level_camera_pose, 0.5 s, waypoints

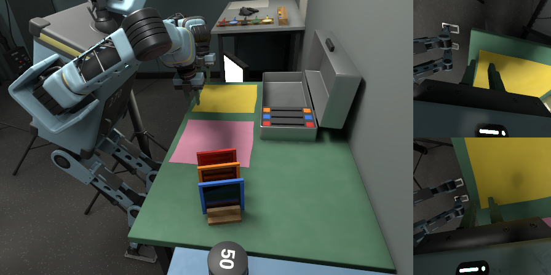R -101 508 957, 5 99 13, 98 -2 -20, 27. L -58 511 1156, -1 99 -14, 98 -2 -21, 27. Base. Camera 542, -6 58 81, 100 9 0
R475627489505599513598498480027 L485628539499599486598498479027 B500500500

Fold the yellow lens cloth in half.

R475632489505599513598498480027 L485633539499599487598498479027
